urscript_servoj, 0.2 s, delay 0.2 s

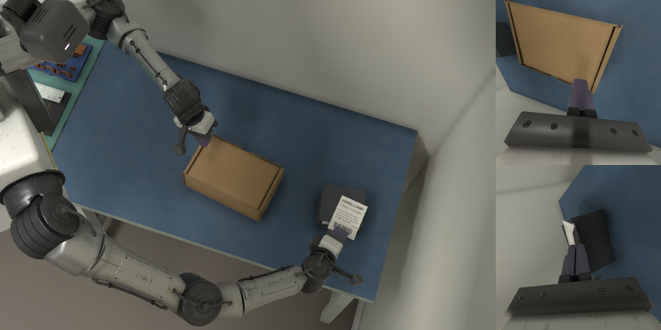R joints 38 36 -43 43 -50 31 -2, 680 -404 92, 78 45 -44, -35 -27 -90, 0. L joints 52 20 -80 103 47 -73 -63, 457 -34 164, 21 -32 -92, -57 73 -38, 0. Torso joints 479. Base. Camera 188 -722 1780, 19 33 -92, 90 -43 4
servoj([0.6634, 0.6358, -0.7429, 0.7590, -0.8735, 0.5431, -0.0382]) # right
rq_move(254) # right
servoj([0.9134, 0.3533, -1.3875, 1.7993, 0.8166, -1.2738, -1.1049]) # left
rq_move(255) # left
set_torso([0.479])
set_base([0.000, 0.000, 0.0000])

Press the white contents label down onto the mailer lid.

servoj([0.6627, 0.6590, -0.7594, 0.7966, -0.8802, 0.5309, -0.0027]) # right
servoj([0.9130, 0.3523, -1.3878, 1.7990, 0.8161, -1.2738, -1.1042]) # left
set_base([0.000, 0.000, -0.0003])
